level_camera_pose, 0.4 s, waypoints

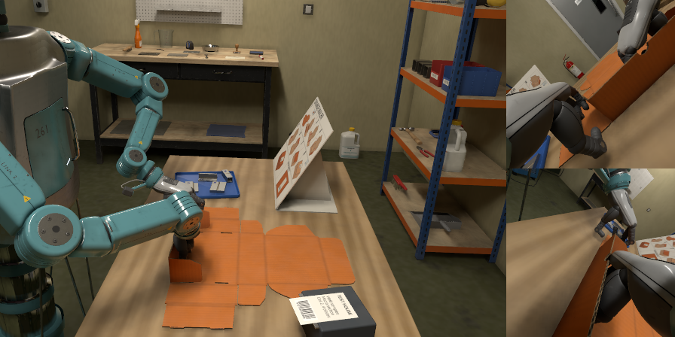R -149 658 987, 0 100 1, 0 -1 100, 26, tips 16 19 106, 16 74 107, 6 44 74. L -160 629 1148, 30 95 -3, -95 30 7, 26, tips 16 -19 106, 16 -75 108, 6 -44 74. Base. Camera 657, 1 38 93, 100 -4 0
R463665497500600501500499600026t500500500i500500500m500500500 L460657537530595497405530507026t500500500i500500500m500500500 B500500500

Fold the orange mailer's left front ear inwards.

R463668496500600499500501600030t498500501i498508504 L463657526523597498403523508026i499499501m500500501
